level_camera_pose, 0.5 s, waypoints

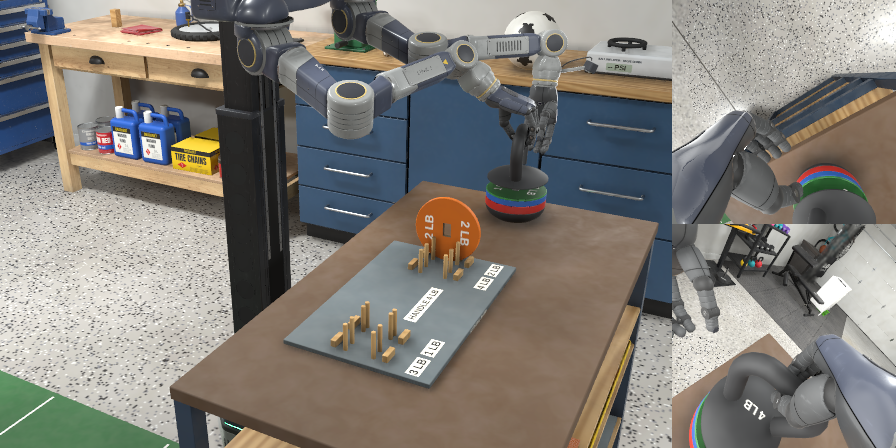R 407 550 1638, 19 98 -4, 96 -19 -19, 0, tips 16 39 122, 16 55 124, 4 47 123, -13 49 121, -28 62 109. L 485 595 1764, -32 61 -72, -25 -79 -56, 40, tips 15 -20 125, 21 -75 126, 4 -74 125, -12 -75 121, -28 -76 110. Base. Camera 729, -1 41 91, 100 2 0
R602638659519598496596481481000t500500500i500500500m500500500r500500500l500500500 L621649691468561428475421444040t500500500i500500500m500500500r500500500l500500500 B500500500

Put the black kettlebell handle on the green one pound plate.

R602638660519598497597481482000t503527487i503483493m501498498r501498499l500499499 L621648691468561428475421444040i500499499r501499499
